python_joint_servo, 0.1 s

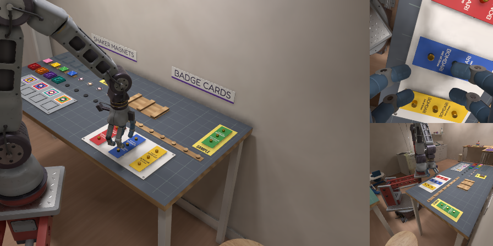R joints 73 8 135 1 38 -45, 422 -341 872, 1 0 -100, 88 -48 1, 47, tips 18 -32 138, 18 31 138, -18 31 138, -18 -31 138. Torso joints 300. Base. Camera -576 -355 1657, 80 -17 -58, -18 -98 5
arm.servo_j([1.268, 0.132, 2.350, 0.013, 0.657, -0.781])
arm.gripper.move(0.047)
arm.move_thumb(0.018, -0.032, 0.138)
arm.move_index(0.018, 0.031, 0.138)
arm.move_middle(-0.018, 0.031, 0.138)
arm.move_ring(-0.018, -0.031, 0.138)
torso.move(0.300)
base.move(0.000, 0.000, 0.000)

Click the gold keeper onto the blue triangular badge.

arm.servo_j([1.268, 0.072, 2.271, 0.010, 0.798, -0.778])
arm.gripper.move(0.060)
arm.move_thumb(0.019, -0.038, 0.139)
arm.move_index(0.018, 0.038, 0.139)
arm.move_middle(-0.018, 0.038, 0.139)
arm.move_ring(-0.018, -0.038, 0.139)
